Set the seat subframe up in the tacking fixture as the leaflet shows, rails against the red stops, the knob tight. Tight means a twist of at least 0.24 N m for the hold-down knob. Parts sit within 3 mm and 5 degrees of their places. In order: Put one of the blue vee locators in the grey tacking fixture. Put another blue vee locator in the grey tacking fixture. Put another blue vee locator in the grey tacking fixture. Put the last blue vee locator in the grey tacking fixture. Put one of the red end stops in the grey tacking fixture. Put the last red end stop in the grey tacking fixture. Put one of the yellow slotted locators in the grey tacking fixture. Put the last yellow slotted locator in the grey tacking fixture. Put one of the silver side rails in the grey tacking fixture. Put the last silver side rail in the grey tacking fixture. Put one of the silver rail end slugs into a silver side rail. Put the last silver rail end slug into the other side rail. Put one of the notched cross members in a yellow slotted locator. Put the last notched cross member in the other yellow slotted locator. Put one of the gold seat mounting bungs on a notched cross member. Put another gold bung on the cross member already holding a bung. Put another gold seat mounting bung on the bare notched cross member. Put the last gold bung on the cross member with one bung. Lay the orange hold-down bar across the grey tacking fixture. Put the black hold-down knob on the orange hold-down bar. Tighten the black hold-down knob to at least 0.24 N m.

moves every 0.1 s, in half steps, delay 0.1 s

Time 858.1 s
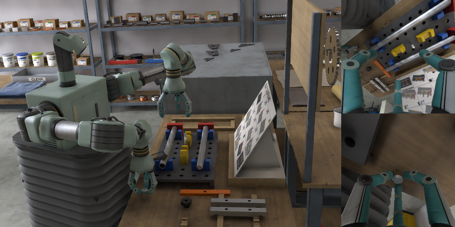C521 R461707601500600500485500401023t500480645i516510644m483510644e443623538 L494652659500600500515500599103t500560647i552470646m449470647e505619723

Rt500495502i506503503m495503503
Rt500498500i498498501m498501501
Ri496497500
Rt500501500i495497500
Rt500501500i495497500
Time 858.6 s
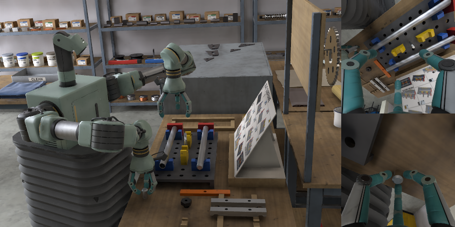C521 R461708601500600500485500401031t500475647i519511647m479512647e443623538 L494652659500600500515500599103t500560647i552470646m449470647e505619723

Rt500499500i495497500
Rt500499500i494497500
Ri494497499
Ri494497499
Ri495497500
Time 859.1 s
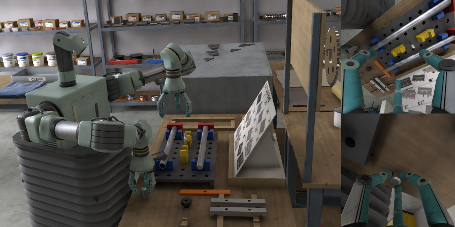C521 R461708601500600500485500401026t500475647i512507647m479512647e443623538 L494652659500600500515500599103t500560647i552470646m449470647e505619723

Ri496497500
Ri496497500
Rt500506498i494496496m508495497
Rt500503500i498499500m504498500
Rt500504500m504498500
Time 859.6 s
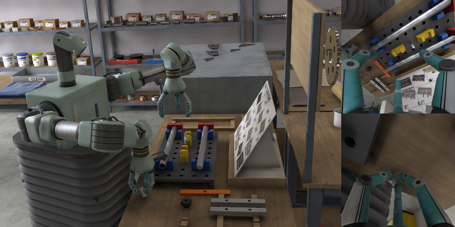C521 R461708601500600500485500401018t500476646i504502646m480511646e443623538 L494652659500600500515500599103t500560647i552470646m449470647e505619723

Rt500503501m503499501
Rt500504500m504498500
Rt500504500m504497500
Rt500505500m504497500
Rt500504500m504497500
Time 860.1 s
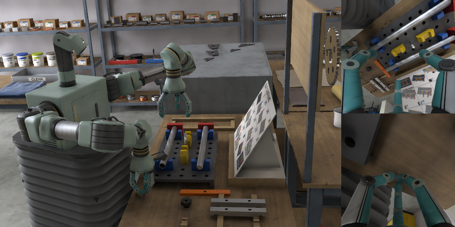C521 R461708601500600500485500401010t500482646i504502647m486508647e443623538 L494652659500600500515500599103t500560647i552470646m449470647e505619723

Rt500505500m505498500
Rt500505500m505497500
Rt500505500m505497499
Rt500505500m506497499
Rt500506500m505497499
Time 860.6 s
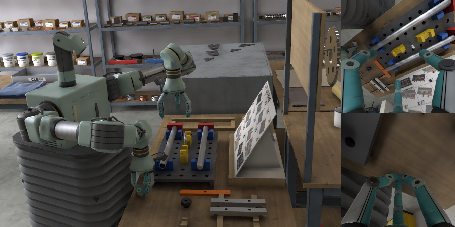C521 R461708601500600500485500401001t500489647i505502648m491505647e443623538 L494652659500600500515500599103t500560647i552470646m449470647e505619723

R498490499t500503499i496498498m504498498
R498476499t500505497i493496496m507496496
R500466500510500498500t500505497
R504468500523500498500
R509478500537500496500
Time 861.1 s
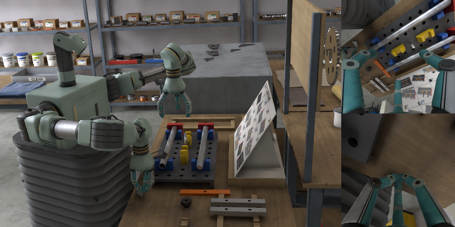C521 R461705601500600501485501401000t500492647i505503648m493504648e442621538 L495652659500600500515500599103t500560647i552470646m449470647e505619723

R510486498545500493500
R512492499550500493500
R513492500551500491500i494496496
R513494502553500492500
R513494502551500491500
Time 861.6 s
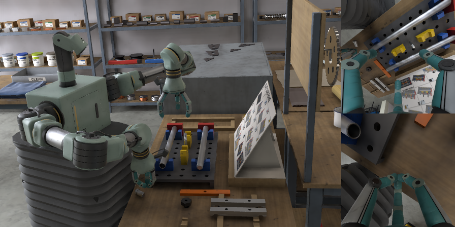C521 R463702602504595530486530406000t500492647i505503648m493504648e430630524 L494652659500600500515500599103t500560647i552470646m449470647e505619723

R513494502551500491500t500504498i495496497m506496497
R513494502551500491500
R515494501553500492500
R513494502553500492500
R514496502553502492500
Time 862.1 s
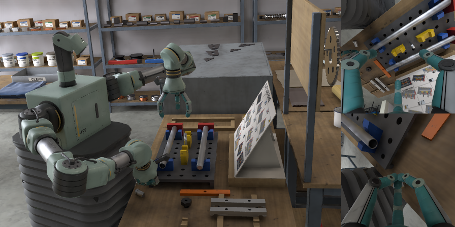C521 R466701604509579561489562422000t500492647i505503648m493503648e416645515 L494652659500600500515500599103t500560647i552470646m449470647e505619723

R513496504553502492500
R513496504552502494500m505497496
R513496504550500493500
R513496504551500491500
R513496504551500491500i495497496m505497497
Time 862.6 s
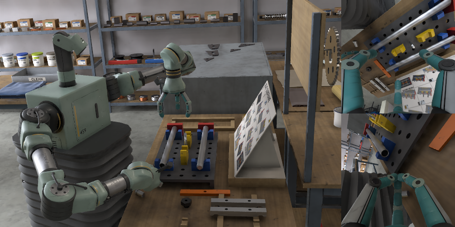C521 R470700605512554583492584446000t500492647i505503648m493503647e406661514 L494652659500600500515500599103t500560647i552470646m449470647e505619723

R513496504553500492500
R513496506553500492500t500504498i496497497
R515498511550500493500
R514498522545502493500t500503498
R514498536537500493500
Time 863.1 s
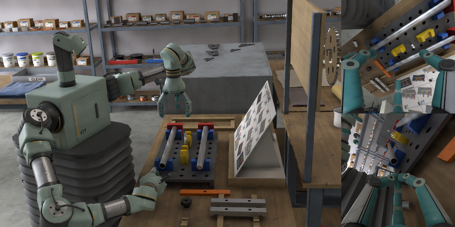C521 R473698606514518597497598483000t500492647i506503647m493503647e401679520 L494652659500600500515500599103t500560647i552470646m449470647e505619723

R511496547524500496500
R508496548512500497500
R503496539
R501498525
hold
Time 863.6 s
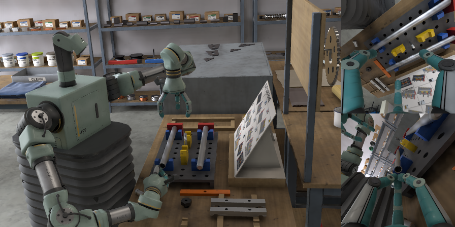C521 R476697614514500599500600500000t500491647i506503647m493503647e403688528 L494652659500600500515500599103t500560647i552470646m449470647e505619723

hold
R497498501
hold
hold
Rm504497497
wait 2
R496484498498498499500t500501499i499498498m502499499
R494472499495496497500t500489500i510505500m491505500
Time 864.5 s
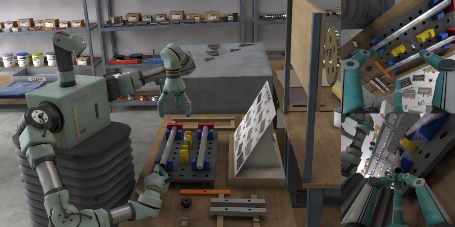C521 R476698616514501599500600499000t500491647i506503647m493503646e403689529 L494652659500600500515500599103t500560647i552470646m449470647e505619723

R490466497484492492500t500479500i522512500m479512500
R484470497474486490500t500476500i525514500m476514500
R478474494465482485500t500483500i518510500m483510500e535426464
R477476493459478483500t500492500i509505500m492505500
R476476495458476482500i503502500
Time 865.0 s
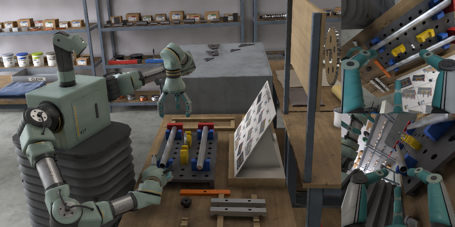C521 R473693615507514599507599485052t500466647i530516647m470516646e406681525 L494652659500600500515500599103t500560647i552470646m449470647e505619723

R476476495457476484500i500501500
R474478494457476484500
R474480494457476484500t500501500m501500500
R474484494458476482500i499500500
R475486497458476482500
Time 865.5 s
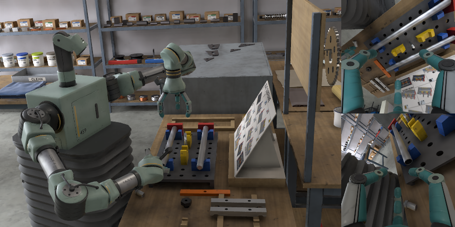C521 R468690614495543590522589459055t500465647i531518647m469517646e414664519 L494652659500600500515500599103t500560647i552470646m449470647e505619723

R475490497458476482500
R475494497458476482500
R473498496458476482500
R473500496458476482500
R473502496457478484500
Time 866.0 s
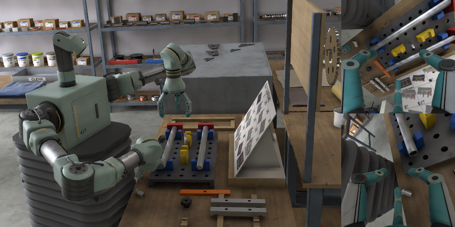C521 R463689613488568572541570441053t500465647i530518647m470517646e421649519 L494652659500600500515500599103t500560647i552470646m449470647e505619723

R472504498457478484500
R472508498457478484500
R472512498458476482500
R472516498458476482500
R472518498458476482500
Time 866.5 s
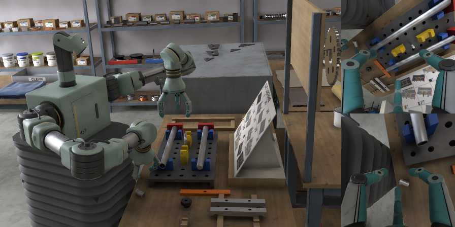C521 R458692612488587547558545432053t500465647i530518647m470517646e429634523 L494652659500600500515500599103t500560647i552470646m449470647e505619723

R472520498458476482500
R472524498458476482500
R472524498458478482500
R472526498459478483500
R477524498465482485500
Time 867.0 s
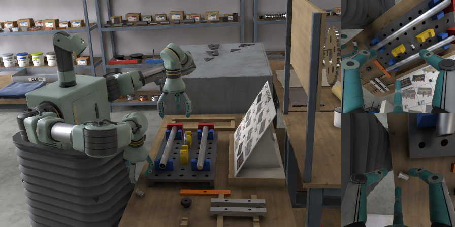C521 R453697610494598517573516434053t500465647i530518647m470517646e439623533 L494652659500600500515500599103t500560647i552470646m449470647e505619723

R479524497470484488500
R486524498479490492500
R489524499
R494518499
hold
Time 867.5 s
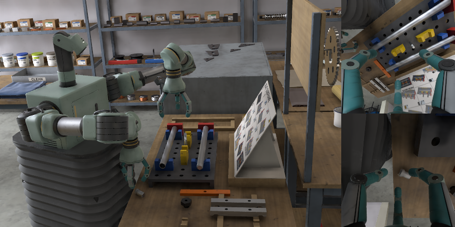C521 R451703609500600500579501439053t500465647i530518647m470517646e446619544 L494652659500600500515500599103t500560647i552470646m449470647e505619723

hold
hold
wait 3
R496510498t500505500i496497500m504498500
R496522498
R496536498499502497500t500505500i496497500m504498500
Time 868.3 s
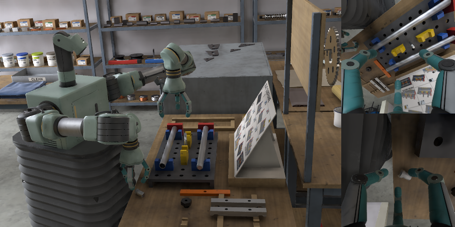C521 R450704609500600500579501439049t500468647i528516647m471516646e447620544 L494652659500600500515500599103t500560647i552470646m449470647e505619723

R497540501t500503499i496498499m503498499
R497536501t500510497i488493496m512493496
R497528501t500503499i496498499m503498499
R498516499t500498501i502502501m498501501
R498508499
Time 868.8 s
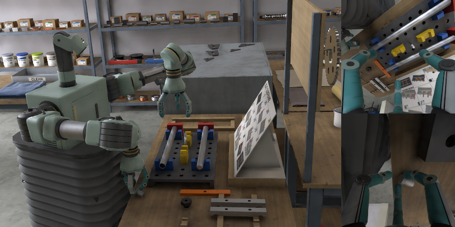C521 R450712609500600500579499438031t500476645i520511645m479512644e448625545 L495652659500600500515500599103t500560647i552470646m449470647e505619723

hold
Rm499501501
Rt500499500
hold
Ri493496501m507496501
hold
Ri492495501m508495501
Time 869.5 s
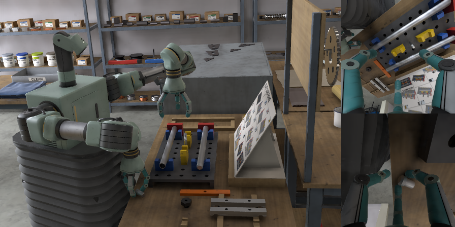C521 R450712609501600500579499438037t500471646i522513647m478513647e448626545 L494652659500600500515500599103t500560647i552470646m449470647e505619723

Ri492495499m509495499
Ri490494499m510494498
Ri489495498m512495497
Ri488496497m512496497
Rm512498496
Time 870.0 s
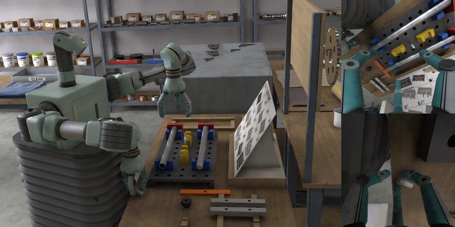C521 R451712609501600500579499438029t500471646i518508650m482507649e448626545 L494652659500600500515500599103t500560647i552470646m449470647e505619723

Rm512498496
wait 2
R496492500
R496486500
R496476500
R498468499
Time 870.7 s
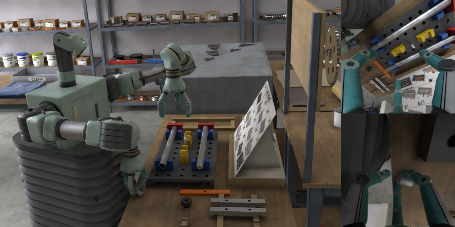C521 R450712609501600500579499438029t500471646i518507650m482507649e448626545 L495652659500600500515500599103t500560647i552470646m449470647e505619723

R498460499
R498454499
R498458499
R498468499
R498480499
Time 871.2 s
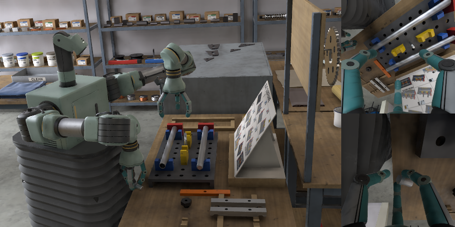C521 R450705609501600500579499438029t500471646i518507650m482507649e447620545 L494652659500600500515500599103t500560647i552470646m449470647e505619723

hold
hold
hold
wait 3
R496486500
R496468498
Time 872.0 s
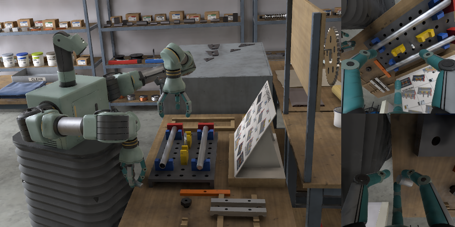C521 R450702609501600500579499438029t500471646i518507650m482507649e447618544 L494652659500600500515500599103t500560647i552470646m449470647e505619723

R496438498
R498410499
R497386501
R497374501
R498372499
